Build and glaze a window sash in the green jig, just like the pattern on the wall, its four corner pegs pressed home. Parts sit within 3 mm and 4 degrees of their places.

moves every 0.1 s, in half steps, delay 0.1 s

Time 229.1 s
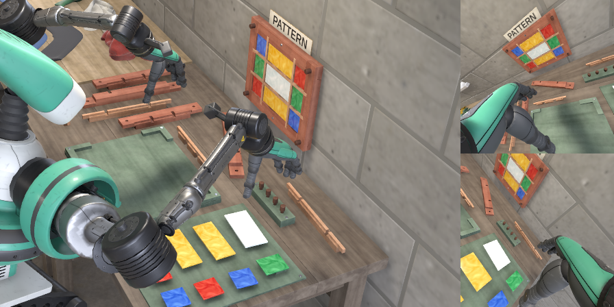C534 R533732565499600499566501575096t515488623i521606624m504606625r487607622l472604602e476703475 L476722636500600500434500425096t515512623i521394624m504394625r487393622l472396602e388695660

hold
B501504495
B503515482
B506529465
B509542450
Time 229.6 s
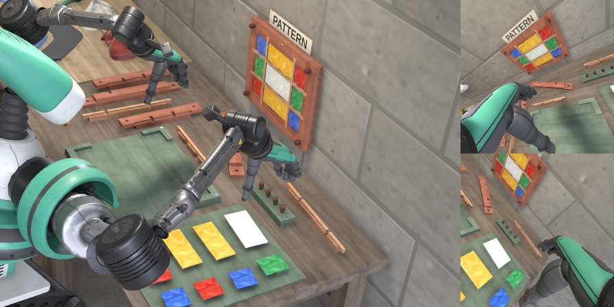C534 R532733562499600500568501573096t515488623i521606624m504606625r487607622l472604602e473703475 L477722635499600500432500427096t515512623i521394624m504394625r487393622l472396602e388695662

B512551440
B514556434
R501500502 L501500502 B514556433
B513551437
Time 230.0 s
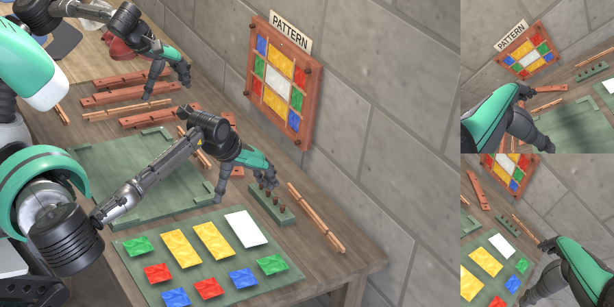C534 R518732555499600500580501560096t515488623i521606624m504606625r487607622l472604602e447703479 L477722637500600500420500440096t515512623i521394624m504394625r487393622l472396602e395695677

B510543447
B507532462
B504518479
hold
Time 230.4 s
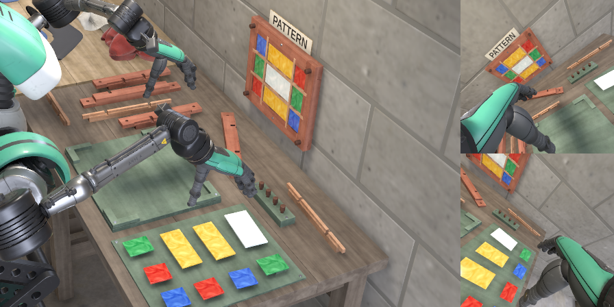C534 R508732551499600499588501548096t515488623i521606624m504606625r487607622l472604602e425703486 L478722638500600500412500452096t515512623i521394624m504394625r487393622l472396602e404695689

hold
hold
hold
hold
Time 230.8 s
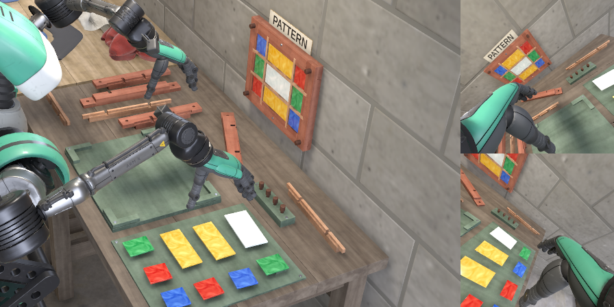C534 R508733550499600500588501548096t515488623i521606624m504606625r487607622l472604602e423703486 L479722636500600500412500452096t515512623i521394624m504394625r487393622l472396602e405695690

hold
hold
hold
hold
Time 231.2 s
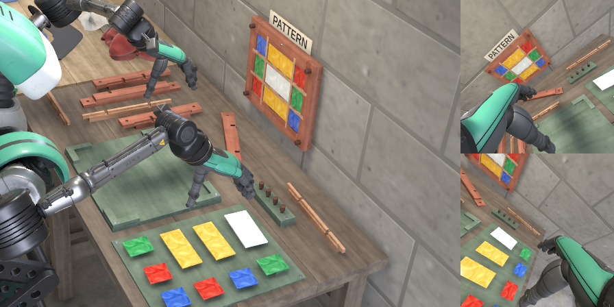C534 R508732551499600500588501548096t515488623i521606624m504606625r487607622l472604602e423703486 L479722637500600500412500452096t515512623i521394624m504394625r487393622l472396602e405695691

Li501500500r500511501l500502501
Li502500500m501500500r500542494l502524507
Li502500500m502500500r502564467l506554496
Lr503551448l507561468
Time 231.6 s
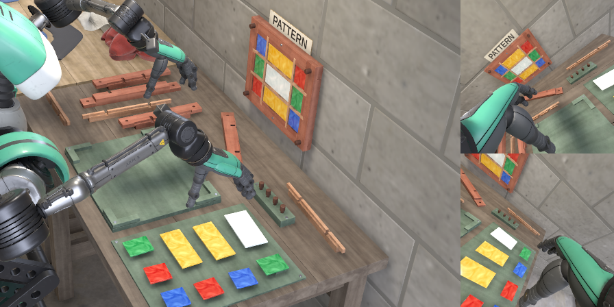C534 R508732551499600500588501548096t515488623i521606624m504606625r487607622l472604602e423703486 L479722637500600500412500452096t515512623i522395624m505394625r487422620l473410608e405695690

Lr502524456l504538454
Lr501504479l502511463
Ll500500484
Li501502501r500499495l501500494
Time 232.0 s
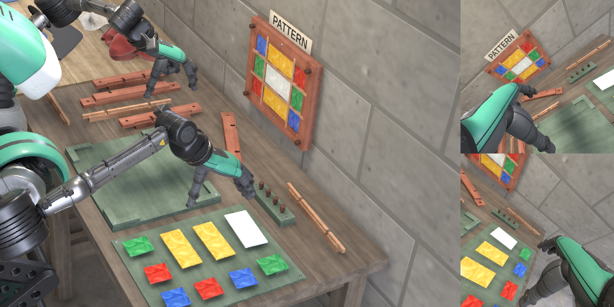C534 R508732551499600500588501548096t515488623i521606624m504606625r487607622l472604602e423703486 L479722637500600500412500452096t515512623i523394624m506394625r490461571l479461563e405695690

L493500518500508500500t500494501i501509501m500506500
L482502549500522500500t500489501i500514501m500512500
L475502577500532500500t500489501i500512500m500512500
L470504590500536500500t500488500i500510500m500512500
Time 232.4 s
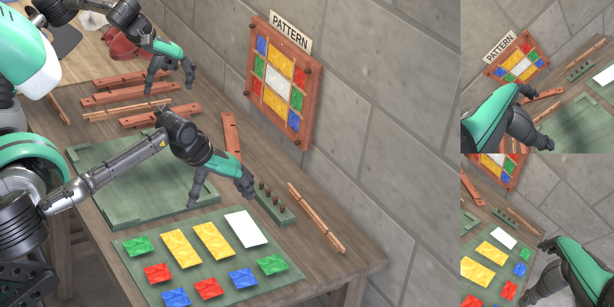C534 R508733550499600500588501548096t515488623i521606624m504606625r487607622l472604602e423703486 L477723643500600500408500462085t515504624i524406626m506402625r490460566l479461559e402697695

L469506593500538500500t500487500i500510500m500512500e427542572
L470508590500540500500t500489500i500505500m500511500
L470510590500540500500t500494500i500504500m500505500
L470514590500538500500t500499500i500501500m501500500
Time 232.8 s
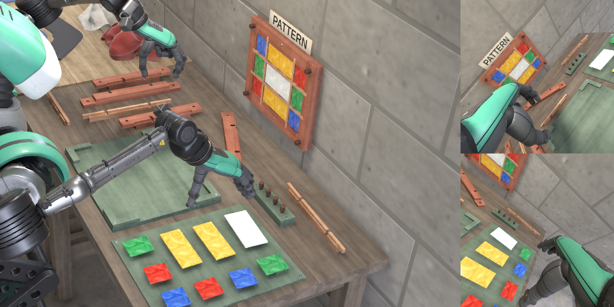C534 R508732551499600500588501548096t515488623i521606624m504606625r487607622l472604602e423703486 L471724663500600500401500489059t515490624i524416626m506416625r490460566l479461559e387707711

L471518592500538500500t500490499i500506499m500504499r500500498l500499499
L471518592500540500500t500499500i500501500m500502500r500500499l500500501
L470520590501540502500t500492500i500504500m500505500l500499500e443534521
L470524590501540502500t500504500i500498500m500499500r500500501l500500501e452530515
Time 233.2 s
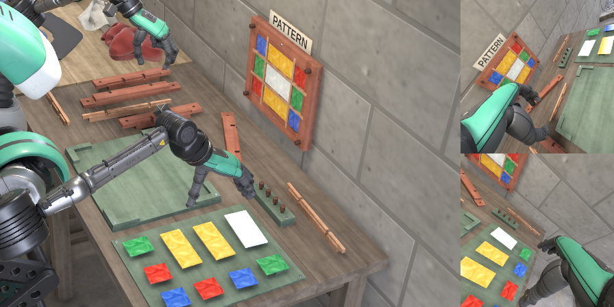C534 R508732551499600500588501548096t515488623i521606624m504606625r487607622l472604602e423703486 L464728682500600500402500518051t515485624i524419625m506419625r490460565l479461559e374717719

L470528590500540500500t500503500i500499500m500499500e459532511
L470532590500540500500e466528508
L470536590500540500500e474522505
L470542590500538500500e482520504
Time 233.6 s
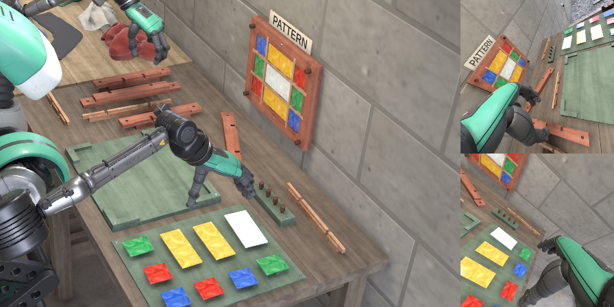C534 R508732551499600500588501548096t515488623i521606624m504606625r487607622l472604602e423703486 L458734701500600499411500545055t515488624i524418625m506418625r490460566l479461560e364724721

L470548590501538502500
L470554590503540501500
L473558586502540499500
L472566585500538500500
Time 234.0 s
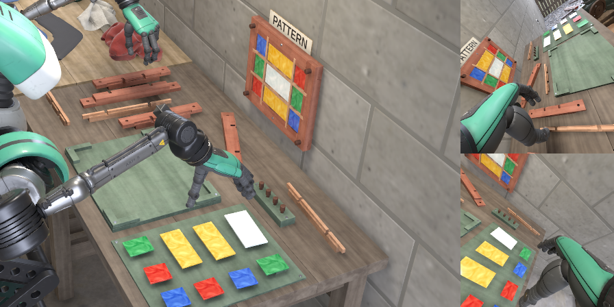C534 R508732551499600500588501548096t515488623i521606624m504606625r487607622l472604602e423703486 L452745720500600500427500569055t515488624i524418625m506418625r490460566l479461560e362728722

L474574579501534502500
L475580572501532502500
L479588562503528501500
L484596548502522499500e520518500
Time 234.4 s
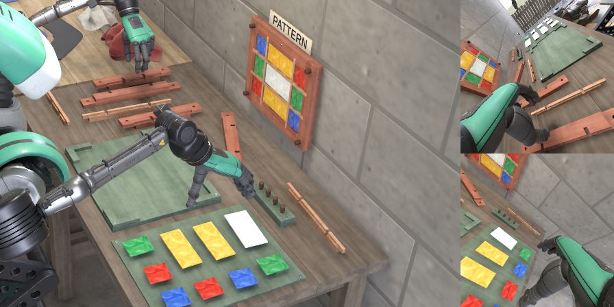C534 R508732551499600500588501548096t515488623i521606624m504606625r487607622l472604602e423703486 L447761737500600499446501584055t515488624i524418625m506418625r490460566l479461560e366733722

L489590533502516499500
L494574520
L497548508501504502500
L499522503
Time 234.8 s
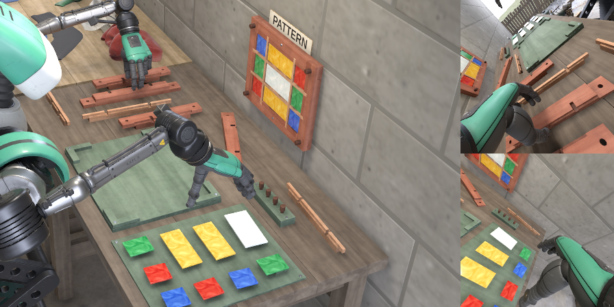C534 R508732551499600500588501548096t515488623i521606624m504606625r487607622l472604602e423703486 L445779743500600499454500589055t515488624i524418625m506418625r490460566l479461560e368737721

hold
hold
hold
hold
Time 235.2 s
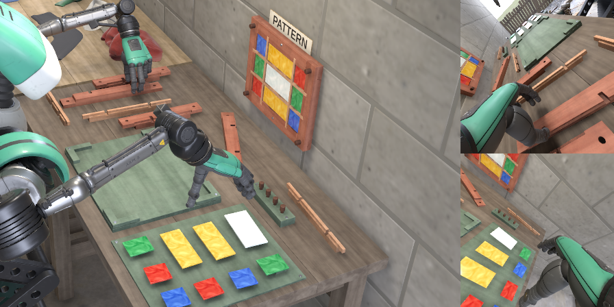C534 R508732551499600500588501548096t515488623i521606624m504606625r487607622l472604602e423703486 L445780743499600500455500589055t515488624i524418625m506418625r490460566l479461560e369738721

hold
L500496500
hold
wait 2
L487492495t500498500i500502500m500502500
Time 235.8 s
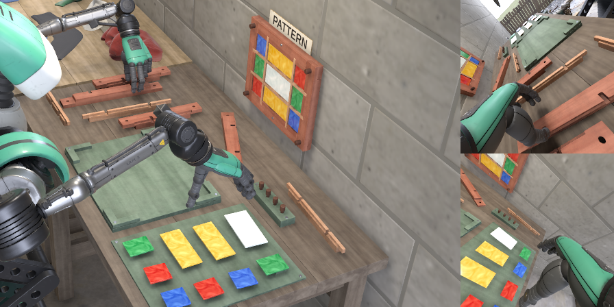C534 R508732551499600500588501548096t515488623i521606624m504606625r487607622l472604602e423703486 L445780743499600500455500589055t515488624i524418625m506418625r490460566l479461560e369738721

L471484489t500493500i500503500m500503500r500500499l500500499
L446484482t500498500i500502500m500502500r500499500l501500500
L428492475499500498500t500493500i500503500m500503500r500500499
L417498471t500502500i500501500m500500501r500500501
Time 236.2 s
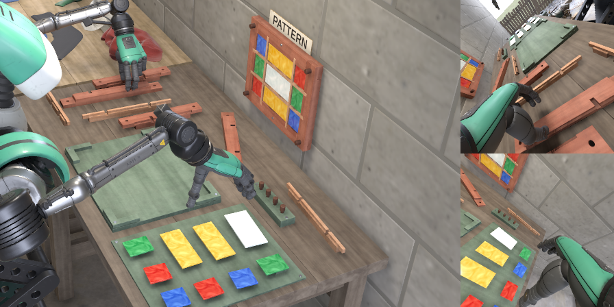C534 R508732551499600500588501548096t515488623i521606624m504606625r487607622l472604602e423703486 L439778741499600500455500589048t515484624i524421625m506421625r490460566l479461559e362738722

L415500470i500499500m500499500
L415500470i500499500m500499500
L419502470
L433510477
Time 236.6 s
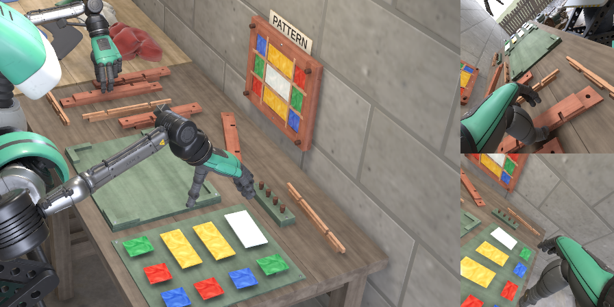C534 R508732551499600500588501548096t515488623i521606624m504606625r487607622l472604602e423703486 L421778735500600500455500589050t515485624i524421625m506421625r490460566l479461560e341736720

L453518483
L474516492
hold
hold
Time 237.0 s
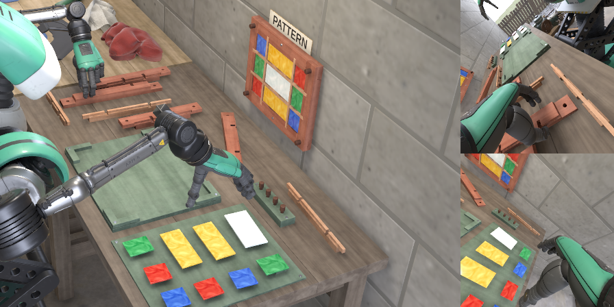C534 R508732551499600500588501548096t515488623i521606624m504606625r487607622l472604602e423703486 L411780732500600500455501589050t515486624i524421625m506421625r490460566l479461560e330733717

hold
hold
L500504500
L500526500
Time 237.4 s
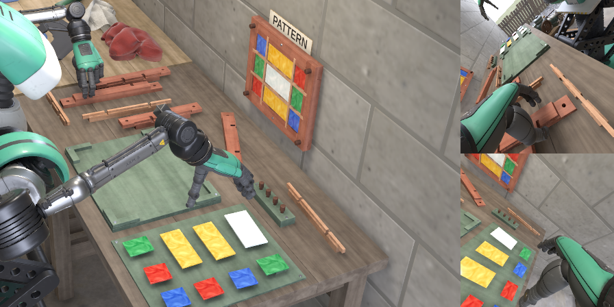C534 R508732551499600500588501548096t515488623i521606624m504606625r487607622l472604602e423703486 L411780732500600499455501589050t515486624i524421625m506421625r490460566l479461560e330733717

L500546500
L500536500
hold
hold
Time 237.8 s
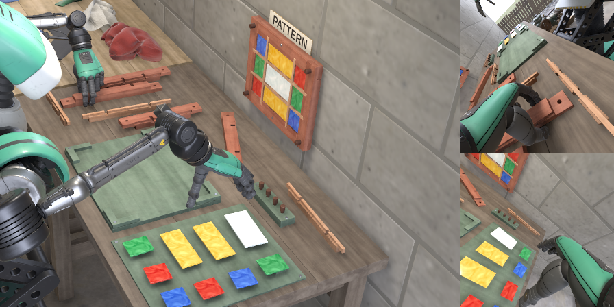C534 R508732551499600500588501548096t515488623i521606624m504606625r487607622l472604602e423703486 L411787732500600499455501589050t515486624i524421625m506421625r490460566l479461560e330734717

hold
L500498500t500495500i500505500m500505500
L500496500
Lt500495500i500505500m500505500
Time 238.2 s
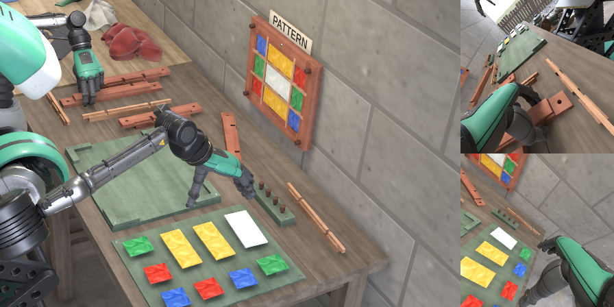C534 R508732551499600500588501548096t515488623i521606624m504606625r487607622l472604602e423703486 L411787732500600499455501589046t515484624i524423625m506423625r490460566l479461560e330734717

Lt500496500i500505500m500505500
L500500500t500496500
Li500502500m500502500r500500499
Lt501487498i499506499m500506498r500500498l500500498
L501500497t502478494i499511497m500510496r500500497
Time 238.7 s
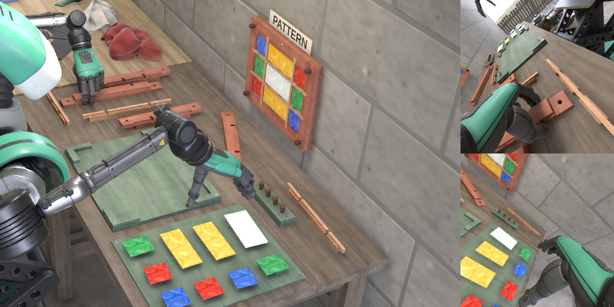C534 R508732551499600500588501548096t515488623i521606624m504606625r487607622l472604602e423703486 L411787732500600499455501589036t515479624i524428626m506428625r490460566l479461560e330734717

L505500491r500500497l500500497
L508500483t501482496i499510498r500500497
L511498480t500485496i499509498m500508498r500500497l501500497
L511498480t500486497i499508499m500507499r500500497
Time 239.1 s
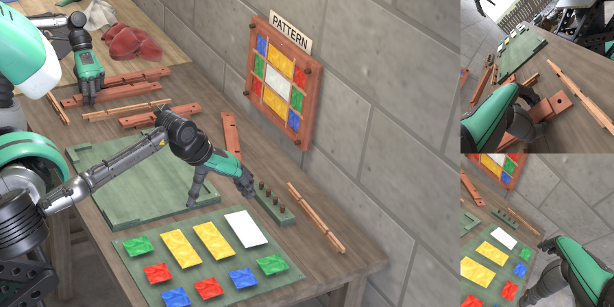C534 R508732551499600500588501548096t515488623i521606624m504606625r487607622l472604602e423703486 L412787730500600499455501589033t516477624i524429625m506430624r490460563l479461557e330734717

L507498486500502500500t499488498i499507499m500506499r500500497l501499498
Lt499490498i500506499m500505499r500500497l500500498
L500500500500500500500t499492499i500504499m500504499l500500498
L500500500t499494499i500503499m500502499r500499498l500499498
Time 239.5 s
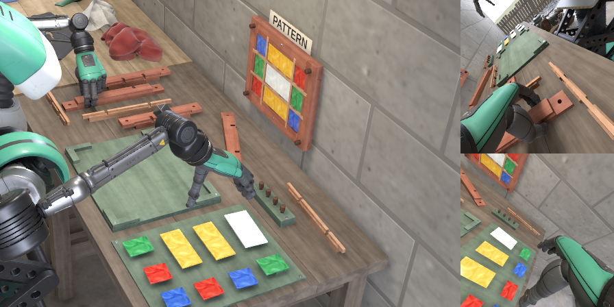C534 R508732551499600500588501548096t515488623i521606624m504606625r487607622l472604602e423703486 L413787727500600499456500590034t516478624i524430625m507430625r490460559l479460554e330734717

Lt499496500i500502500m500501500r500499499l500499499
Lt500498500i500501500r500500501l500500501
L500502500t500500499i500499500m500499500
Lt500501500i500499500
Lt500501500i500498500m500498500
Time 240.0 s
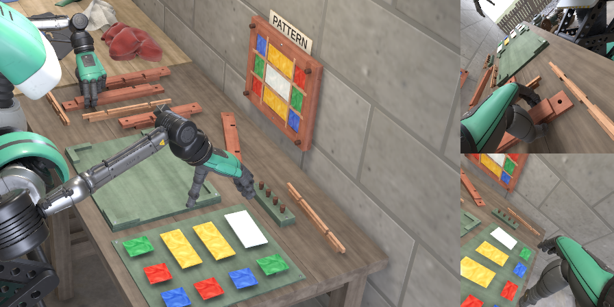C534 R508732551499600500588501548096t515488623i521606624m504606625r487607622l472604602e423703486 L413787727500600499455500589037t516480624i524428625m507429625r491460559l479460553e330734717

Lt500502500i500497500m500497500
L500496500t500505500i500494500m500494500r500500501l500500501
L500474500t500508500i500491500m500491500r500500502l500500502
L503450501
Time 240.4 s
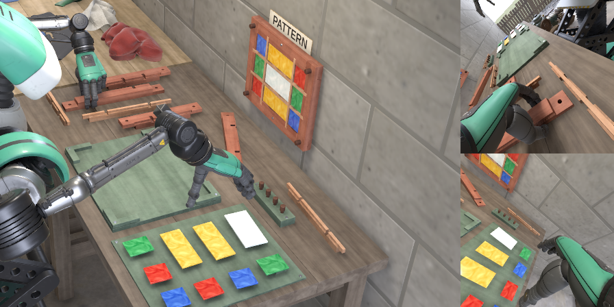C534 R508732551499600500588501548096t515488623i521606624m504606625r487607622l472604602e423703486 L413786727500600499455500589045t516483624i524424626m507424625r491460560l479460554e330734717

L514448507r500500502l500500502
L531464517t499501500r500500502
L559482531l500500502e566512521
L579496540r500500502e589510524
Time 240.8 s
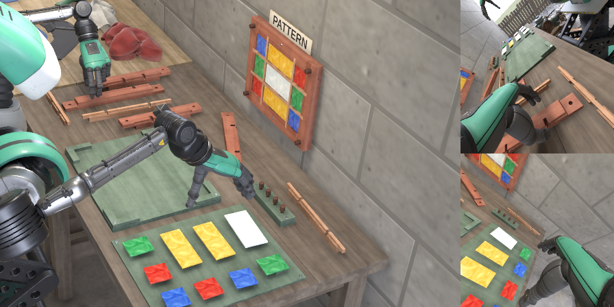C534 R508732551499600500588501548096t515488623i521606624m504606625r487607622l472604602e423703486 L418777730500600499455501589056t515489625i524418626m507418625r491460562l478460556e334734718

L575510537r500500502l500500502e584510517
L558520527e562516507
L530516513r499500502l501501502
L509506505
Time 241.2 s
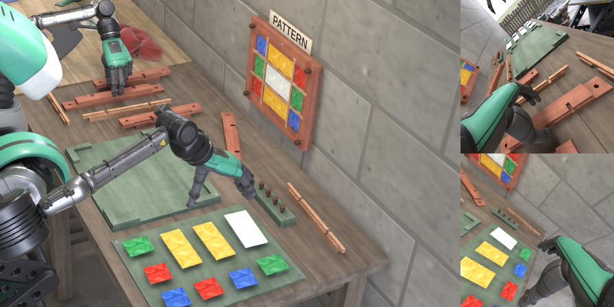C534 R508732551499600500588501548096t515488623i521606624m504606625r487607622l472604602e423703486 L432780736499600499455501589055t515488625i524418626m507418625r491460564l478460558e351737722

hold
hold
L498528501502498499500t500497500i500503500m500503500
L497550503502496499500t500495500i500505500m500505500
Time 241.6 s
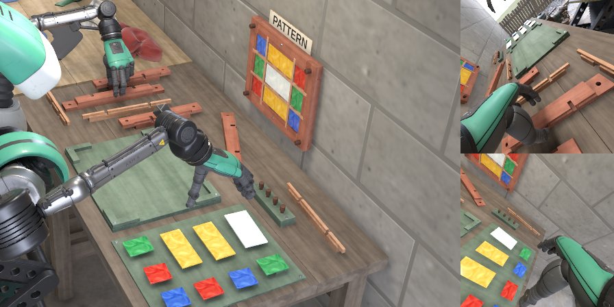C534 R508732551499600500588501548096t515488623i521606624m504606625r487607622l472604602e423703486 L433780737500600500455500589055t515488625i524418626m507418625r490460566l479461560e352738722

L495540504500496500500m500505500
Lt500496500i500505500m500505500
L499500498t500496500i500505500m500505500
Lt500496500i500506500m500505500
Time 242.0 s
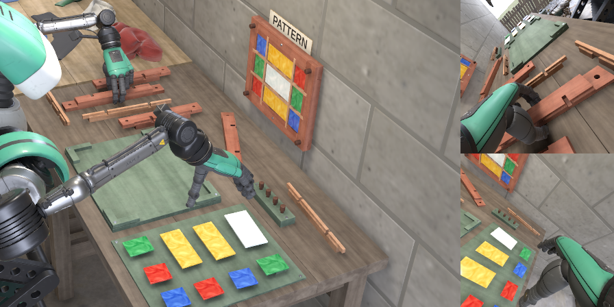C534 R508732551499600500588501548096t515488623i521606624m504606625r487607622l472604602e423703486 L432787737500600500453500588044t515483625i524424626m507425625r490460566l479461560e351739722

Lt500496500i500506500m500505500
Lt500495500i500506500m500505500
Lt500495500i500503500m500505500
Lt500495499i499503499m500502499
Lt501486497i499507498m499506498r500499498l500500498
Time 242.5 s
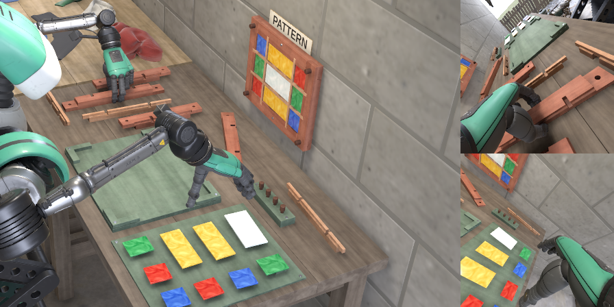C534 R508732551499600500588501548096t515488623i521606624m504606625r487607622l472604602e423703486 L432787737500600500453500588035t515480625i524430626m507430626r490460566l479461559e351739722

L500498500t502477494i498511497m499510496r500500497
L501482497500498500500t502477494i499511497l501500497
L505464491500494500500t502476494i498513497m500512496r500500497
L518454472500486500500r500500497l501499497
L531454451500476500500
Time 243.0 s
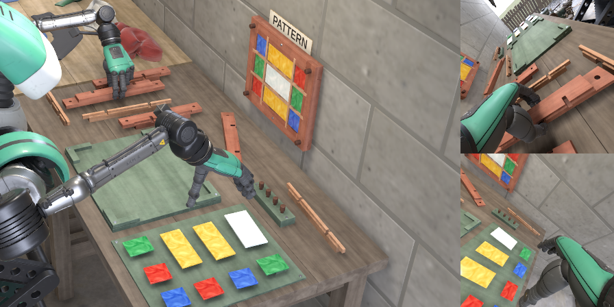C534 R508732551499600500588501548096t515488623i521606624m504606625r487607622l472604602e423703486 L433783736500600500451500587033t515478624i524431625m507431625r490460562l479461556e350739722

L538466437500466500500r500500497l500500498
L540482432499462498500t502476493l500500498
L542494431499462498500
L544496430500464500500r500499498l500499498e496492500
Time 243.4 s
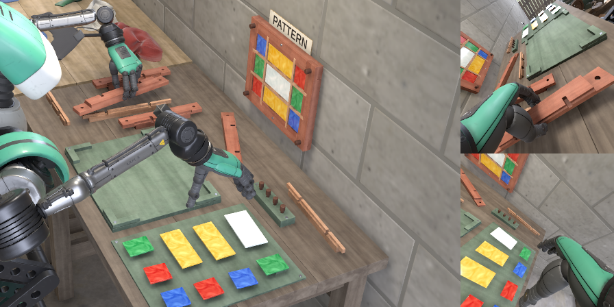C534 R508732551499600500588501548096t515488623i521606624m504606625r487607622l472604602e423703486 L441777722500600500431500573033t515478624i523431625m507431625r490460559l479460553e347737722

L544498430500464500500
L544498430499462498500
L542500431499462498500r500499499l500499499
L542500431501462497500
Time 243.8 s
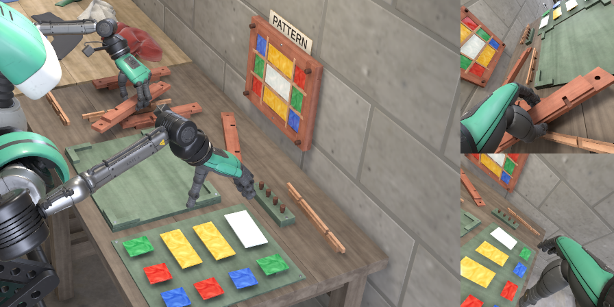C534 R508732551499600500588501548096t515488623i521606624m504606625r487607622l472604602e423703486 L450777708499600500414500551033t515478624i523431626m507431625r490459557l478459552e347736722

L544498430501462497500
L544498430500462500500r500498499
L544498430500462500500
L544498430499462498500e557496501
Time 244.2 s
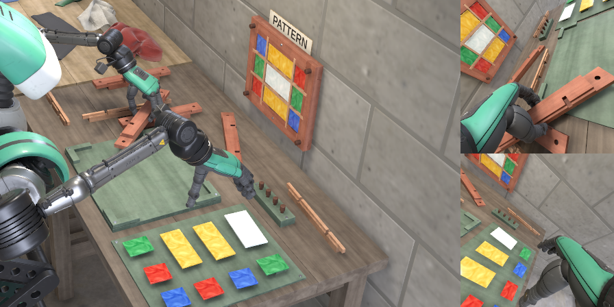C534 R508732551499600500588501548096t515488623i521606624m504606625r487607622l472604602e423703486 L459777693499600500403499526033t515478624i523431626m507431625r490458556l478459551e354737722

L544498430499462498500
L542498431500462500500
L542498431500462500500
L544498430500462500500
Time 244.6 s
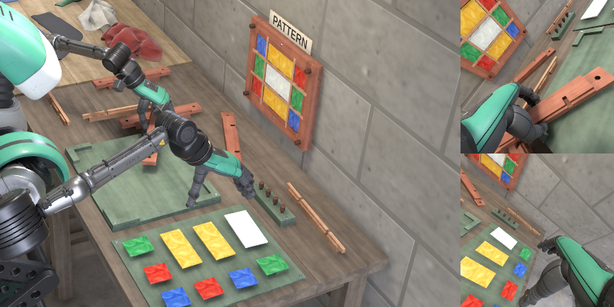C534 R508732551499600499588501548096t515488623i521606624m504606625r487607622l472604602e423703486 L468777679499600500400499499033t515478624i523431626m507431625r490457556l478459551e368737722

L544498430500462500500
L542498431499462498500e594494465
L542498431499462498500e596490455
L541500434500464500500
